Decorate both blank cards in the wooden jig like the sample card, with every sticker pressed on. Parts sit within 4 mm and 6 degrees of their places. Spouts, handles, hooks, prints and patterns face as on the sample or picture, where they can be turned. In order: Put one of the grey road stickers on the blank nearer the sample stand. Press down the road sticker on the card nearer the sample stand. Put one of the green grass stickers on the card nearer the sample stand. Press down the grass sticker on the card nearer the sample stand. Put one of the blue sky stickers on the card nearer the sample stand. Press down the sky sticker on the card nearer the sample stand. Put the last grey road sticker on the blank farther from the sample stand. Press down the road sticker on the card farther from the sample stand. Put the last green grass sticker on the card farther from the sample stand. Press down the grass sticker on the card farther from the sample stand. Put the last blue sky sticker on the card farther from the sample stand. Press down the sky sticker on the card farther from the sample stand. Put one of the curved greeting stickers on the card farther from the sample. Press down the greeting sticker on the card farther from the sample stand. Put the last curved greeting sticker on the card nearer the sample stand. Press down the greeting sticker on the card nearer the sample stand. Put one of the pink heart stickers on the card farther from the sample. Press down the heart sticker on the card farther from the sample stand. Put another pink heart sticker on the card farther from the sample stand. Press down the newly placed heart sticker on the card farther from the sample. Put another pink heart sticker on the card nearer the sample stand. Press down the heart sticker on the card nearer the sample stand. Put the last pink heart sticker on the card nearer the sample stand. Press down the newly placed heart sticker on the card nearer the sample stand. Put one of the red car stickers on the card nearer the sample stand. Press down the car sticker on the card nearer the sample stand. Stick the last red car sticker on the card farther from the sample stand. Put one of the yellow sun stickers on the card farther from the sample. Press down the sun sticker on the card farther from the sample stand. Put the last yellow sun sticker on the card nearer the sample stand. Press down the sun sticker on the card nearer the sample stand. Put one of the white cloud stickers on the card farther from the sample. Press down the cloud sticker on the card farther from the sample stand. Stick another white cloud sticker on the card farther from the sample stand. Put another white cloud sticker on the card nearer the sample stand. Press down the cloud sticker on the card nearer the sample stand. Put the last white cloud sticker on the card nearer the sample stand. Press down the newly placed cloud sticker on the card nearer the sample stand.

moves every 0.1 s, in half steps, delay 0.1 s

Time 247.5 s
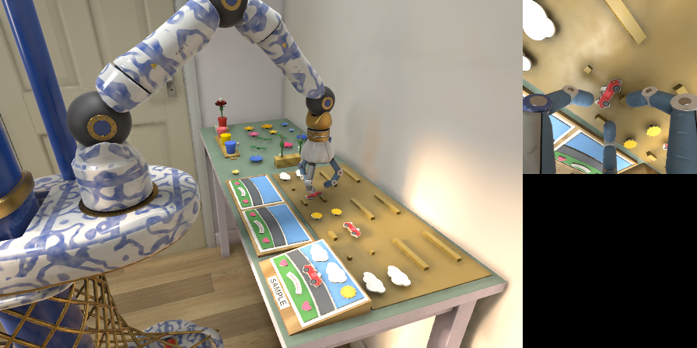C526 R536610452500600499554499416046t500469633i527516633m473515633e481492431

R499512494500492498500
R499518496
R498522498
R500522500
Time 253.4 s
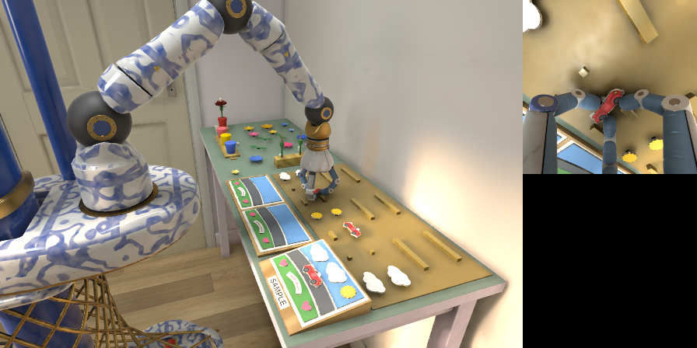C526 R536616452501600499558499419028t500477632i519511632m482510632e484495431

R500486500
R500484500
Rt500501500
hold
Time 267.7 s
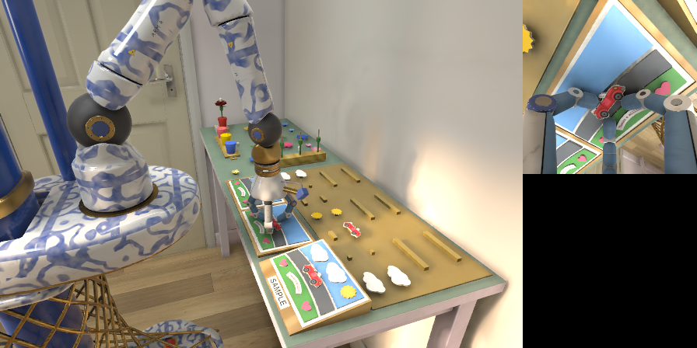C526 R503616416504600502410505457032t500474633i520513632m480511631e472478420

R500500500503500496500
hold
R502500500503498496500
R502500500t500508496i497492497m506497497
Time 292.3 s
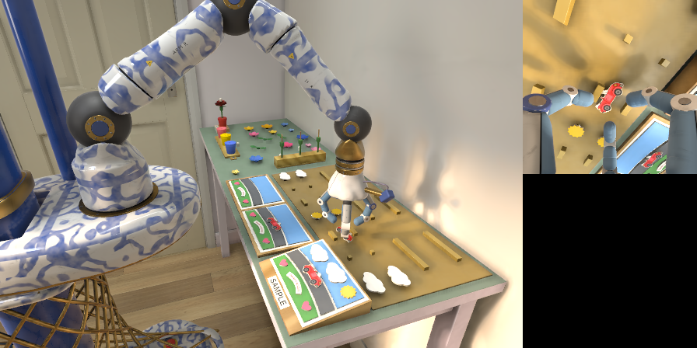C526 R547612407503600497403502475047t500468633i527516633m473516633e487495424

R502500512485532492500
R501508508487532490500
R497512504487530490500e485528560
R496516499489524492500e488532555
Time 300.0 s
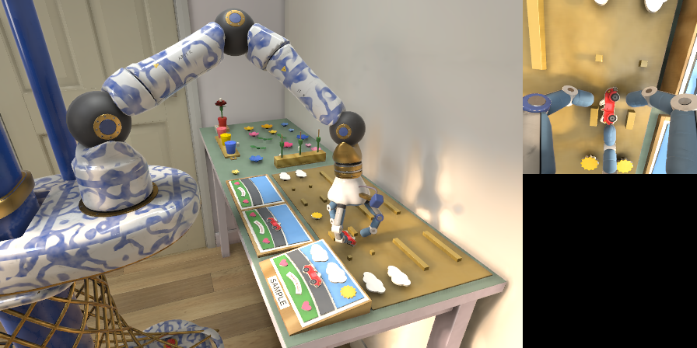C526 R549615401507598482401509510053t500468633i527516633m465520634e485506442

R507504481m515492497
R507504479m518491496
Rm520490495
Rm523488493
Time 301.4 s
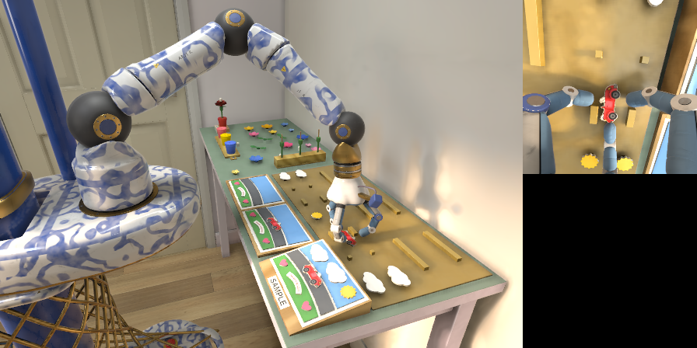C526 R548616403506598482401508510049t500468634i527516633m471517634e485506442

R504500488t500500499m525487483
hold
Rm523488484
Rm521488484
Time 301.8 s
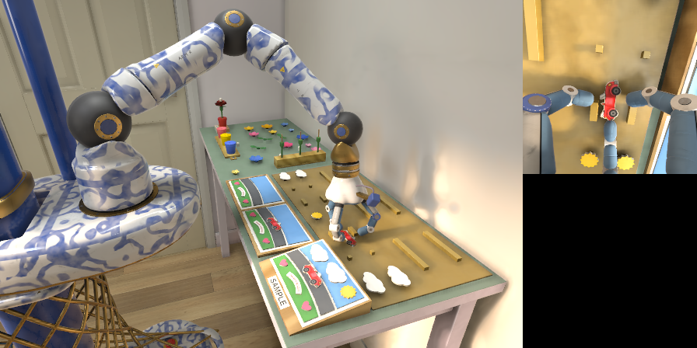C526 R548616404507598482401509510045t500468633i527516633m475515632e484507443

Rm521488485
R505500482m520489487
R504502486m517490490
R500508502m503497501
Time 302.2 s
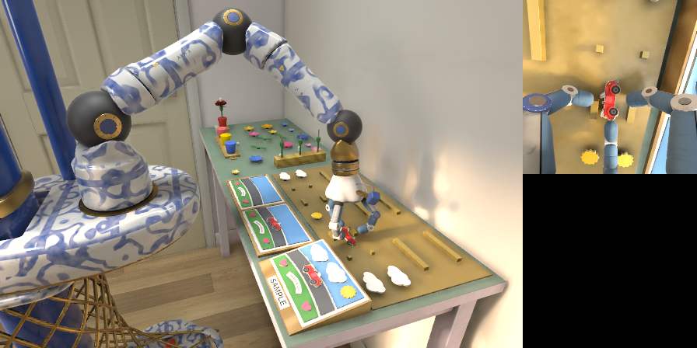C526 R548615403507598481401509511035t500468633i527516633m489508621e484506443

R497500510m485507511
R497498506m480510513
Rm476513514
R500502502m486508507
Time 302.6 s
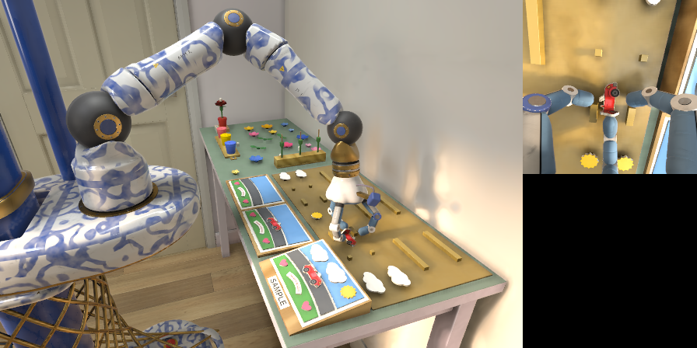C526 R548615403507598481401509511038t500468633i527516633m485509626e484507443

Rm495503502
hold
hold
Rt500502500i498498500m503498500
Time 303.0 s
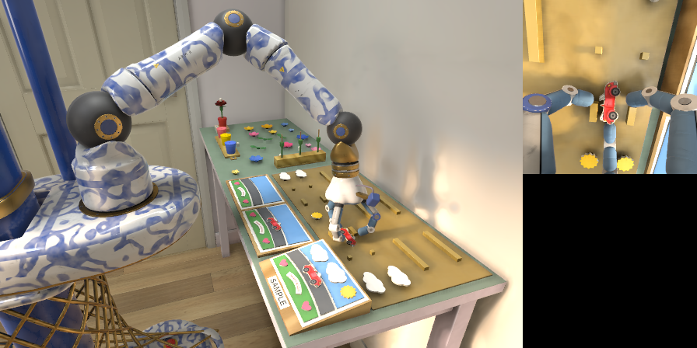C526 R548616404507598481401509511048t500468633i527516633m472516633e484507444

R500500500502502500500t500504500i496497500m505497500
R500500500504502501500
R500498500506502501500
R500498498510502503500t500503499i499499499m502499499
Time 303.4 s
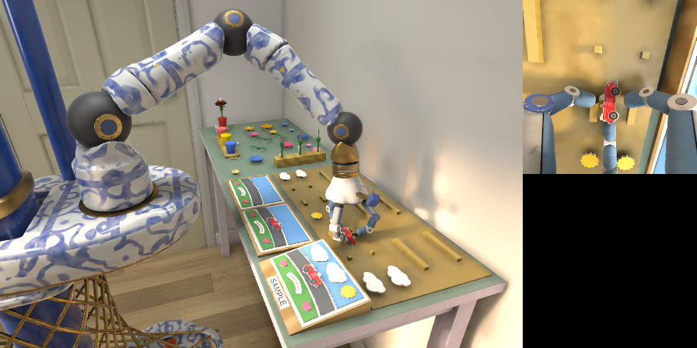C526 R548616404507598482401509511040t500471633i524514633m475514633e484506443

R500498498513504506500t500502500i499500500m501500500
R500498498513504506500
R501496496513502506500
R500496498512500504500
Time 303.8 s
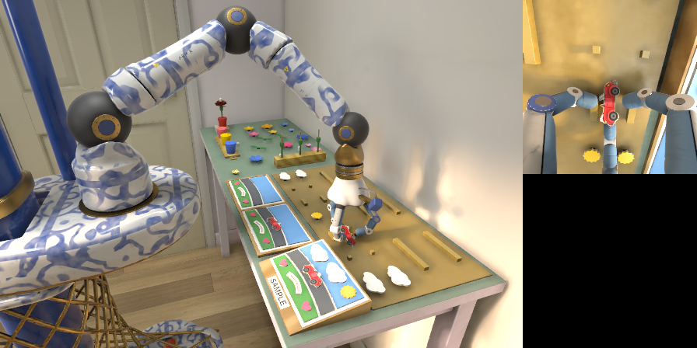C526 R548616404503599490401505514037t500474633i523513632m477514633e486505438

R502498498510500503500
hold
hold
R500498500502500500500
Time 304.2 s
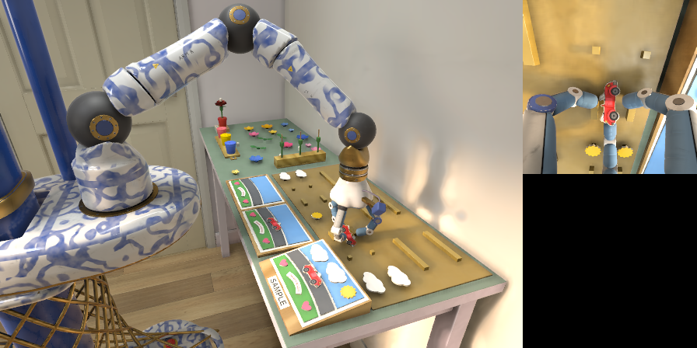C526 R548615403501600496401501514037t500474633i523513632m477514633e488505434

hold
hold
hold
R498500498506502503500
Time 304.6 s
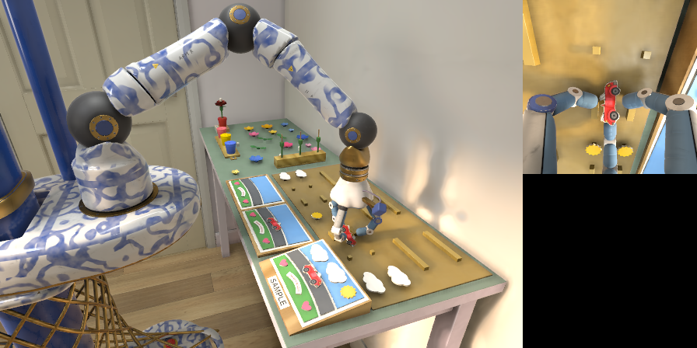C526 R548615403500600497401501514037t500474633i523513632m477514633e488504434

R499500496514502504500
R499500496517500507500
R499498496515500506500
R501498496515500506500
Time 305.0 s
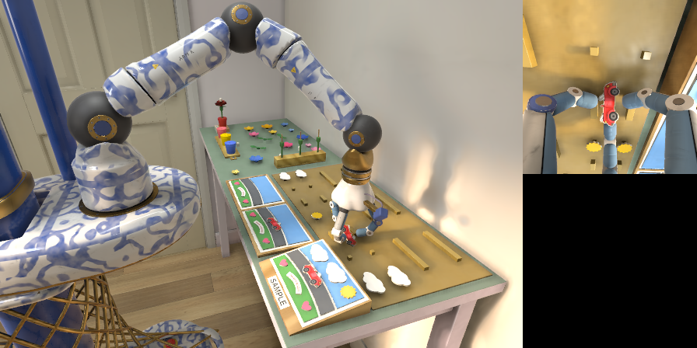C526 R548615403498600504401497515037t500474633i523513632m477514633e490504429

R503498496515500506500
R500498498510500503500
R500498500504500501500
hold
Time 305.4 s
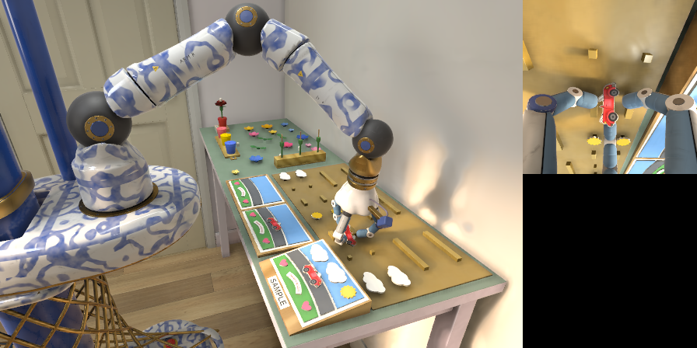C526 R548615403494599513401492514037t500474633i523513632m477514633e493505424

hold
R500502498500506500500
R501504496498512500500
R503506496498518500500
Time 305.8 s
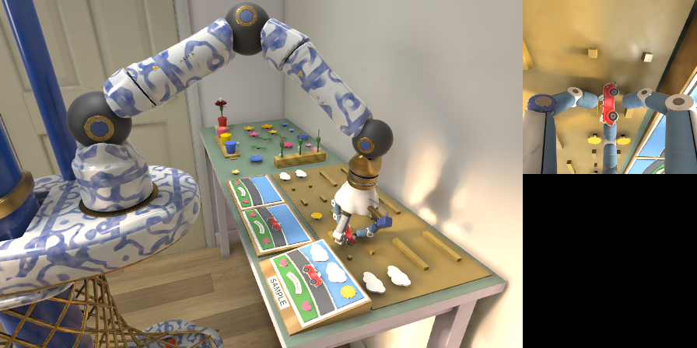C526 R548614403494599514402492516037t500474633i523513632m477514633e493505424

R503506496500520500500
R502506498500520500500
R500504498500518500500
R500504500500512500500
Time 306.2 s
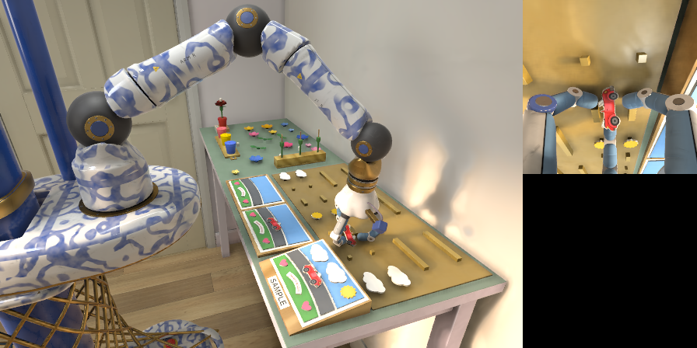C526 R548616402496599514405492529037t500474633i523513632m477514633e493506424

R500504498500506500500
hold
hold
hold
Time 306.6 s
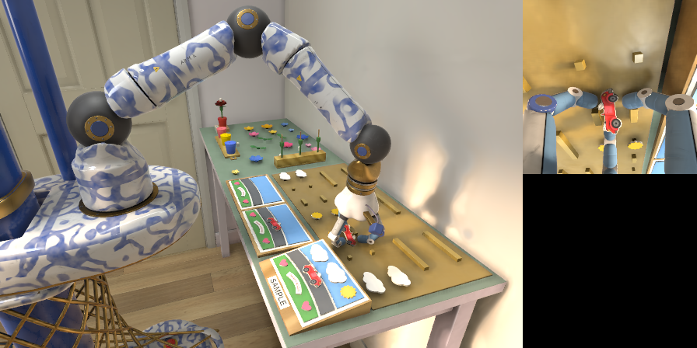C526 R548617402497599514407492535037t500474633i523513632m477514633e494506424

R502500500500502498500t500504500i496497500m504497500
hold
R502500502t500504500i496497500m504497500
Rt500503500i497499500m503498500
R500500500t500501499i497499499m503499499
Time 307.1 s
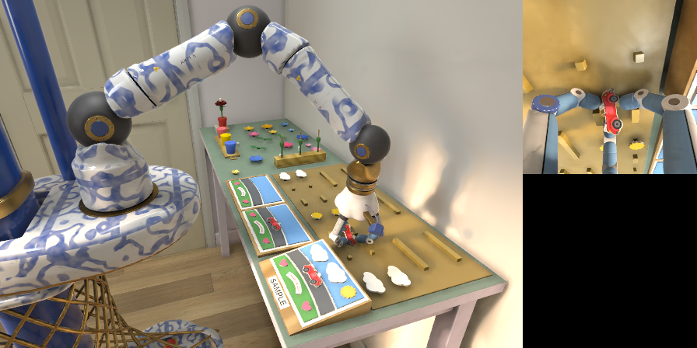C526 R549617402498599514407493536029t500477633i519511633m480511633e493506424

Rt500502498i495497497m505497497
Rt500504497i493496496m507496496
Rt500502499i497498498m503498498
Ri499499500m501500500
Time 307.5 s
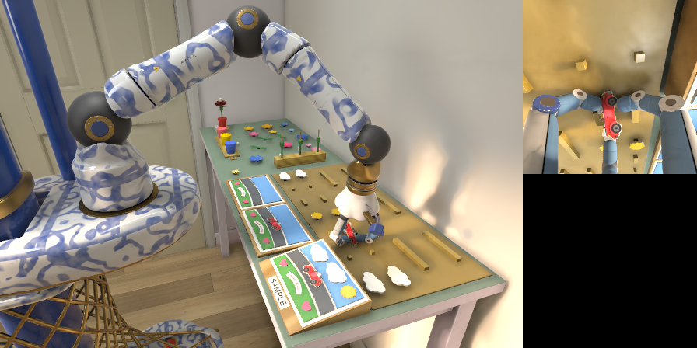C526 R549617402498599514407493535020t500480631i515509631m485508631e493506424

Rt500500501
hold
Rm500500501
Rt500501500i499499500
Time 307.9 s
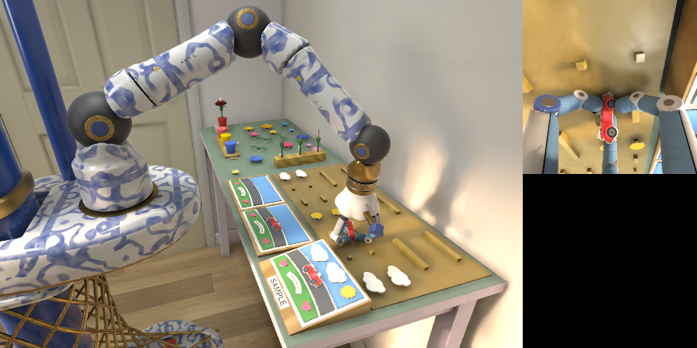C526 R549617402498599514407493535018t500481632i514508631m486508630e493506424

Ri499499501
Ri500500501m500500501
hold
R500498500
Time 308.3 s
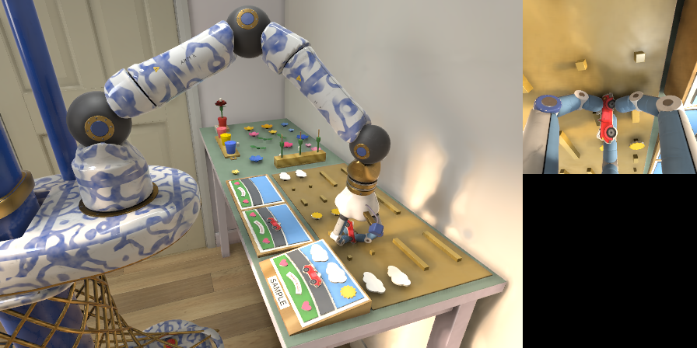C526 R549617402498599514407493535018t500481632i514508632m486508631e493506424

R500496500498500500500
R500494500494500499500t500500501
R500494500490500499500
R500492502488500498500
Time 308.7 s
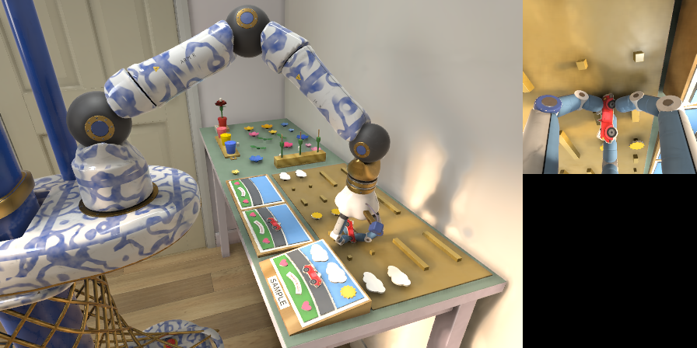C526 R549616402498599513407493536018t500481632i514508632m486508632e493506425

R498490502484500498500
R500490500482500497500
R500490500480500497500
R500492500480500497500
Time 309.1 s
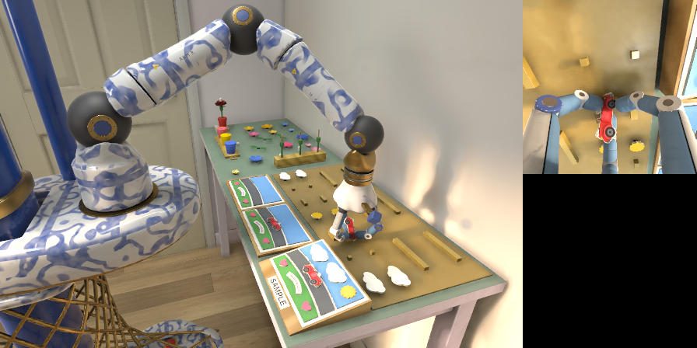C526 R549614402499600502407499536018t500481633i514508632m486508632e490505431

R500492502484500498500e486510538
R500494500488500498500e489514533
hold
hold
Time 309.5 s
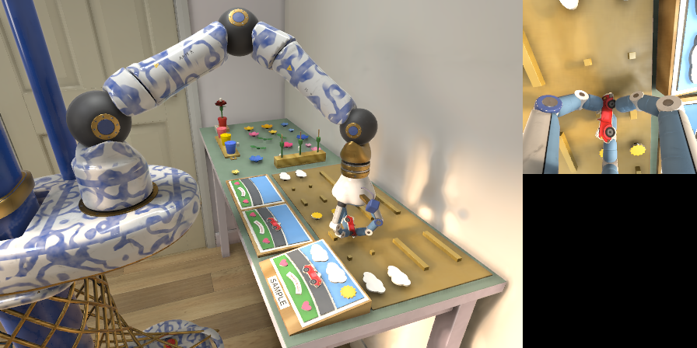C526 R549613401501600491407504536018t500481633i514508632m486508632e487507439

hold
R508500503500496500500
R516500504500494500500
R523500505502492500500
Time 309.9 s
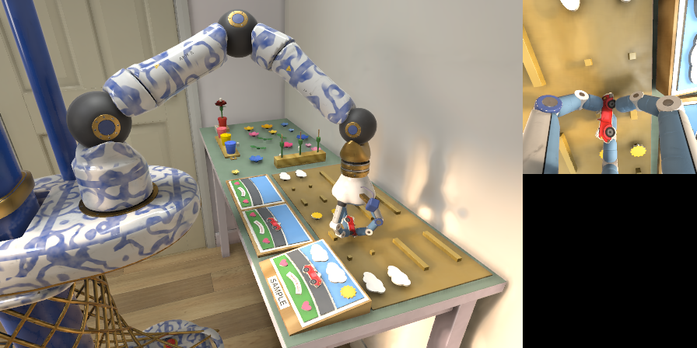C526 R549613402502599490406505535018t500481633i514508632m486508632e487507439

R529500508502492500500
R531500509502494500500
R531500509500494500500
R531500509500492500500
